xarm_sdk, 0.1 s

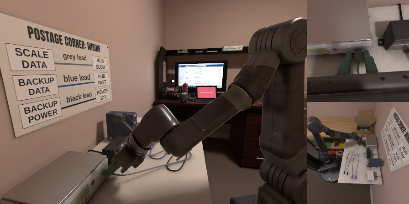R 639 -34 42, 65 -23 -72, -33 -94 0, 26. Camera 551 382 334, -11 -97 -21, -99 12 -2
arm.set_servo_cartesian([638.8, -34.1, 41.6, 179.8, -43.9, -18.9])
arm.set_gripper_position(200)

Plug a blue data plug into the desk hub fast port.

arm.set_servo_cartesian([633.2, -33.1, 45.7, 179.7, -43.9, -19.2])
